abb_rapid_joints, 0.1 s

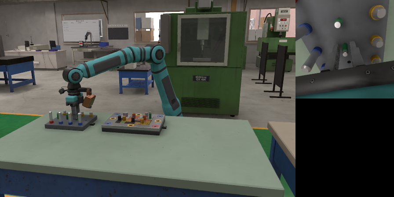R joints 30 16 86 0 77 -132, 715 -385 895, 0 0 -100, -98 -19 0, 24. Camera 1772 459 1331, -90 -36 -26, -37 93 -1
MoveAbsJ [30.4,16.3,86.3,-0.2,77.2,-131.5], vmax, fine, tool0;
g_MoveTo 24.5;

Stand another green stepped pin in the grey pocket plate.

g_MoveTo 9.5;
